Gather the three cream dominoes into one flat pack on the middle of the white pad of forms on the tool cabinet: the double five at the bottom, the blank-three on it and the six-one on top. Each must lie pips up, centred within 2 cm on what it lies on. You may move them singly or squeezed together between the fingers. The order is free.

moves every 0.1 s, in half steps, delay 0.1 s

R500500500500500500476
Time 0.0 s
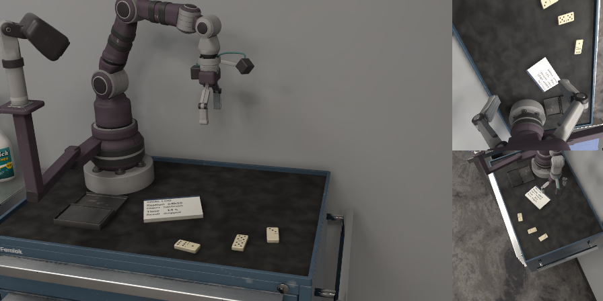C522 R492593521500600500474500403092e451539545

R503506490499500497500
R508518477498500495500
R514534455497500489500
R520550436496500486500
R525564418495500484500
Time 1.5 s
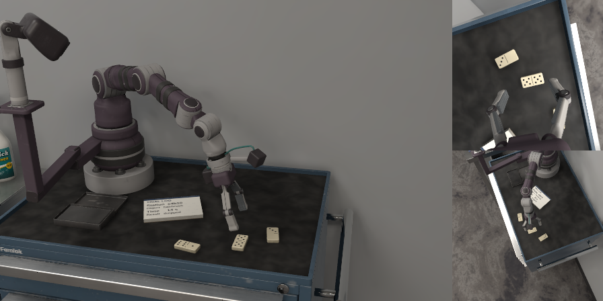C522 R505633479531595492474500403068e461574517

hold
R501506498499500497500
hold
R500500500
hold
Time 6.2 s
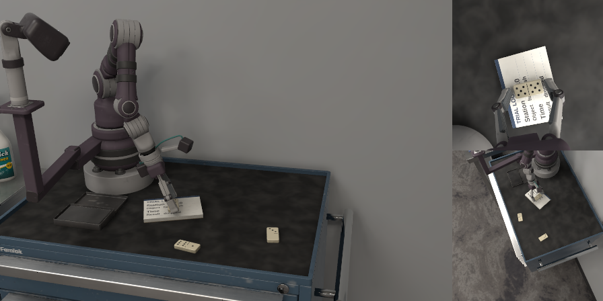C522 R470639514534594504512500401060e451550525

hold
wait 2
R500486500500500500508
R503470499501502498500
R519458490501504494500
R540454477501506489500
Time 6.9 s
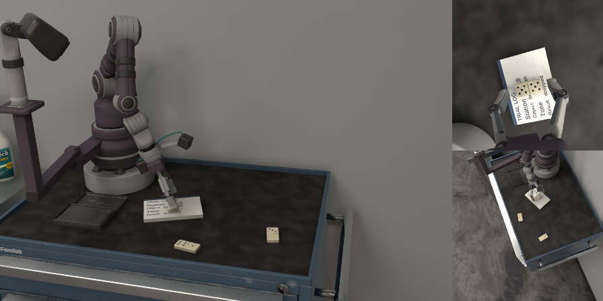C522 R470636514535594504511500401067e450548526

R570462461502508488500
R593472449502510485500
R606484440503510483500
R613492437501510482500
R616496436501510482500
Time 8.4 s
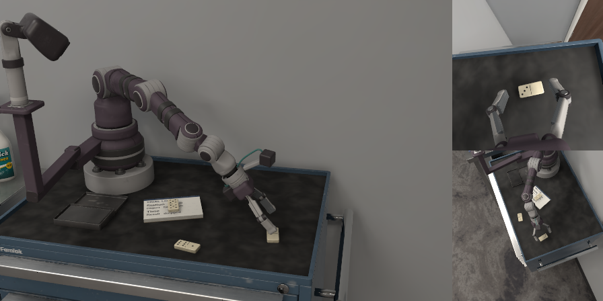C522 R521635485561579496493501400068e461580517

hold
hold
R502514501498500499500
R502528501
R502532501
R500528500498500499460
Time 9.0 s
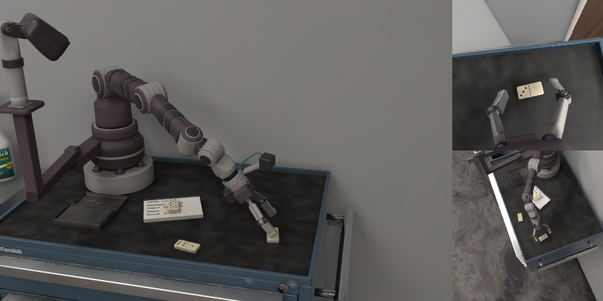C522 R522637485562579495492500400068e462582517

R500518500499500502460
R500510500499500502460
R500506500500500500460
R498502499500500500460
R498500499500500500460
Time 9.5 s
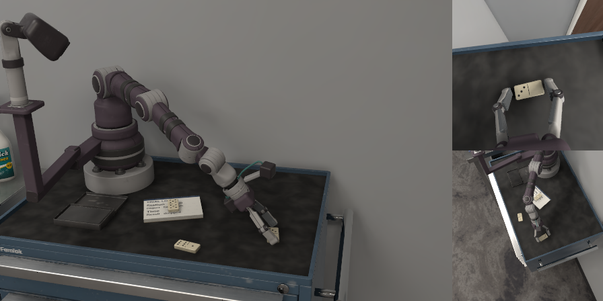C522 R522641485561579495493500400051e462585517

R500500500500500500490
R500500500500500500490
R500500500500500500490
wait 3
R500486500
R497470501
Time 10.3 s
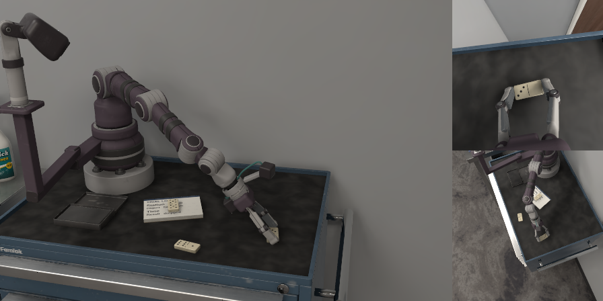C522 R521642485561579495493500400047e462585517

R483452509500498500500
R466444520500494500500
R437450536500492500500
R413462550500490500500
R394476560503490499500
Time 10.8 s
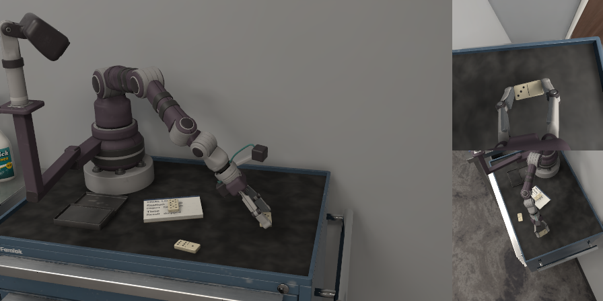C522 R516633487561579496495499400047e460570517

R384488564503490499500
R382496567502490501500
R381500566502490501500
R382502567502490501500
R383506566502490501500
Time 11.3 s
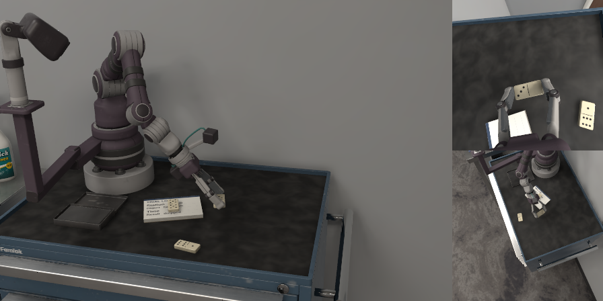C522 R490629502562579501503499400047e449552522

R397512562502488501500
R415516551502488501500
R441522536502490501500
R462524523500492500500e496522479
R482520513
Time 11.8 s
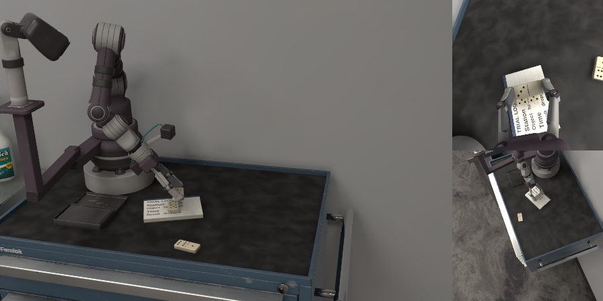C522 R471632513561579506510500400047e442552519

R493512505
hold
hold
hold
R500508500
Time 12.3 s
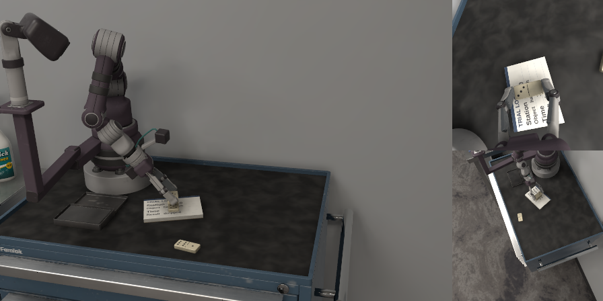C522 R469634514561579507511500401047e443554518

R498516499502500501500
R498518499
R498514499500500500514
R500506500500500500513
R500502500
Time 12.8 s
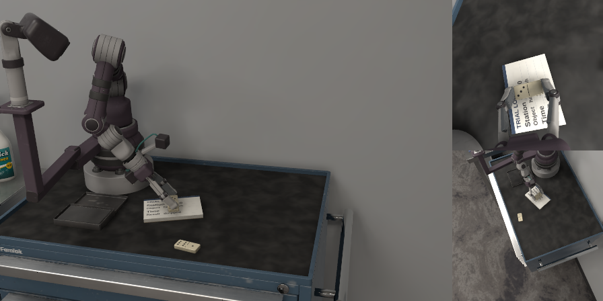C522 R469637514561579507511500401047e443556516

hold
hold
hold
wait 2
R500486500500500500484
R501472498499500502500
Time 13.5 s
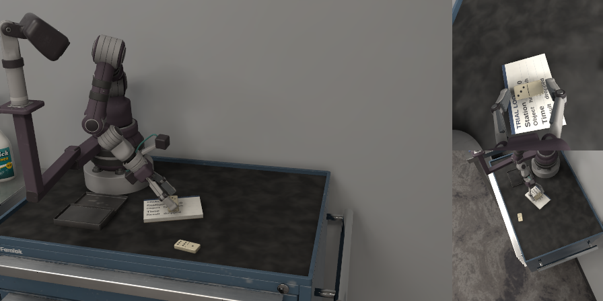C522 R469637514561579507511500401060e443557516

R504460489498508512500
R508458473498518524500
R514462450500526530500
R520470431500528532500
R525480418500528532500
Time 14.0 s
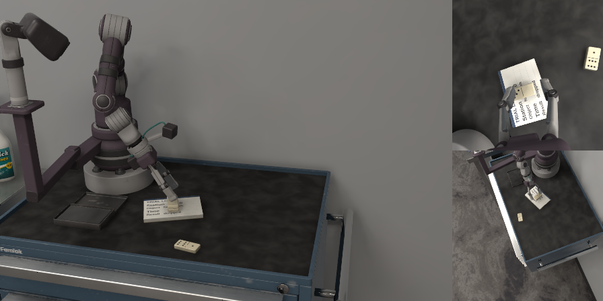C522 R471629507548588500499501400044e446546527

R528488413500530532500
R529496411502530533500
R527502410504530534500
R526508412505530532500
R525516413507530533500
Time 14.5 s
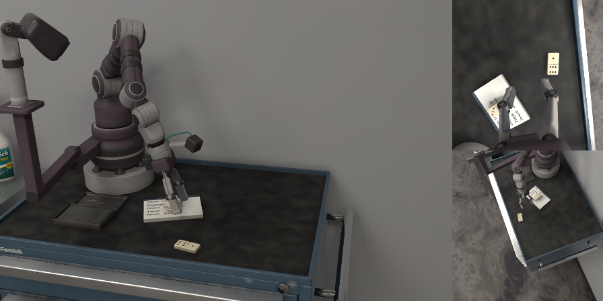C522 R476628490526596495480501402044e452550526

R523526426508528532500
R516534443510528531500
R509536464509524525500
R504532481507520520500
R501522494
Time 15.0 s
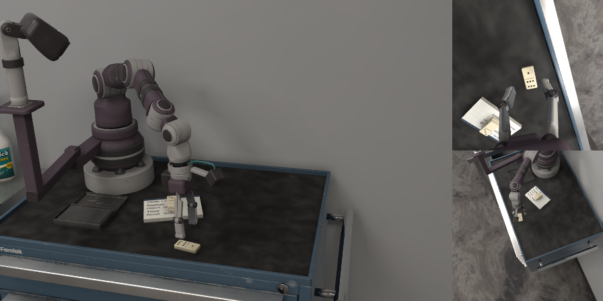C522 R480633476503600499460500408044e456568516

hold
hold
hold
R498514499500500500500
R498526499
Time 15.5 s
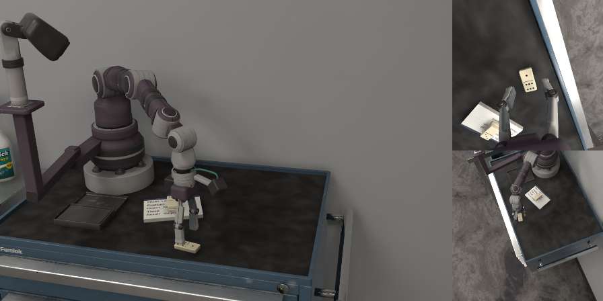C522 R480636476500600500457500410044e457574515

R498532499
R500528500500500500460
R500518500500500500460
R500510500500500500460
R500506500500500500460
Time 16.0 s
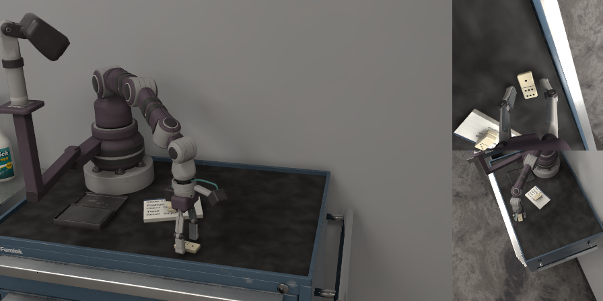C522 R480641476500600500457500410039e457577514

R500502500500500500464
hold
hold
hold
hold
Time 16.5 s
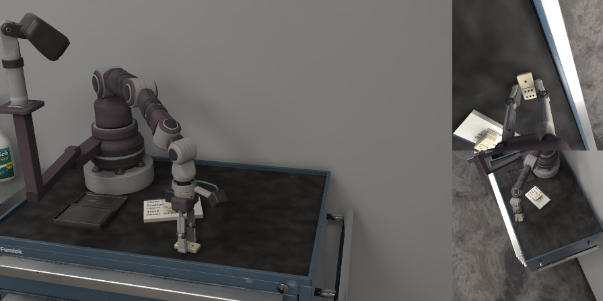C522 R480641476500600500457500410023e457577514

R500486500
R500472500500504500500
R499458506500516500500
R497452514500530500500
R492450530500540500500
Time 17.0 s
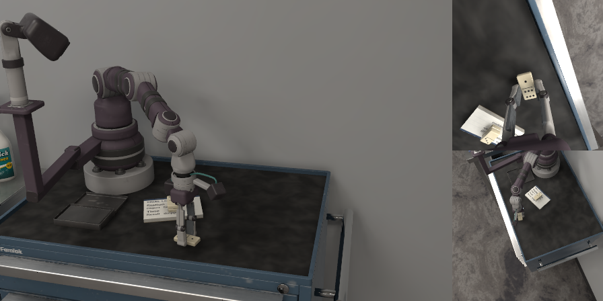C522 R480636476500600500452500412023e457574515

R487452548500544500500
R483462564502544501500
R480474573502544501500
R480486578502544501500
R479492580502544501500
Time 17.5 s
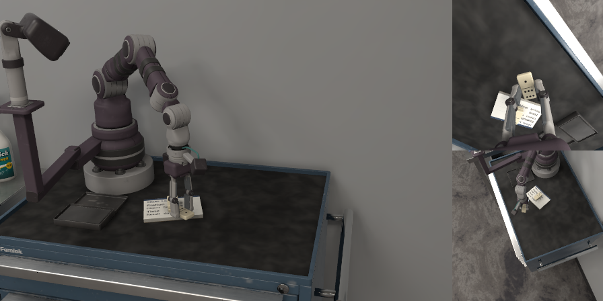C522 R476627490500600500424500434023e456554524

R479498580502544501500
R479502580502544501500
R479506580500544500500
R480510578500546500500
R483514568502546501500
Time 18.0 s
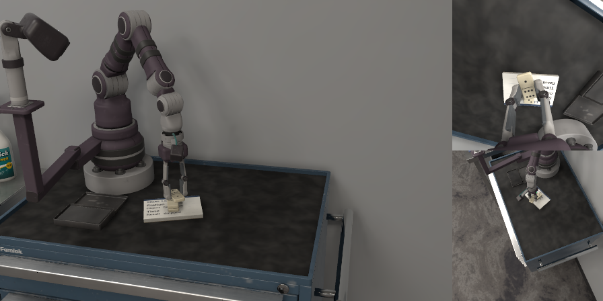C522 R472628505500600500409500460023e454546532

R486518554502544501500
R491520536502536501500
R496520520500528500500
R498514508500518500500
hold
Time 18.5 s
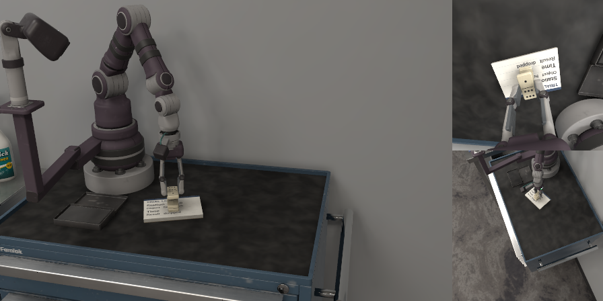C522 R470631515500600500401500487023e453544535

hold
hold
R500508500501498498500
R500518500
R500518500
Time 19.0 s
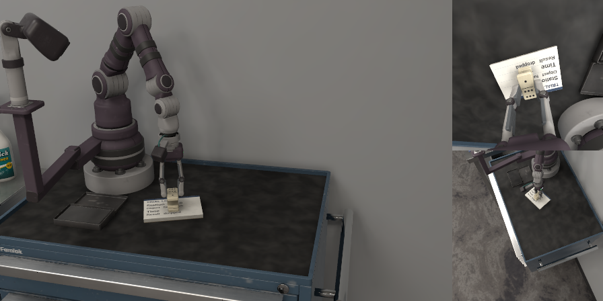C522 R470633515500600500401500489023e454545534

R500514500500500500515
R501506498500500500513
hold
R500500500
hold
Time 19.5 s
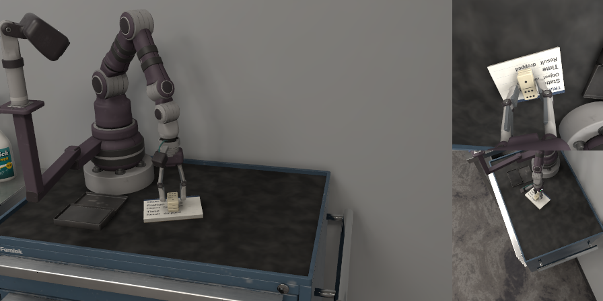C522 R470635514500600501401500488036e455546533

hold
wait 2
R500484500500500500508
R500464500
R500432500
R500408500
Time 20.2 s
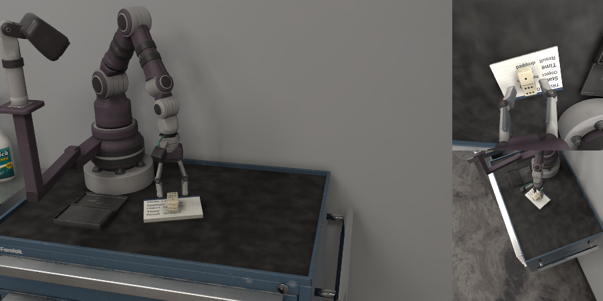C522 R470631515500600501401500488044e454545534

R500404500
R500416500
R500446500
R500472500
hold
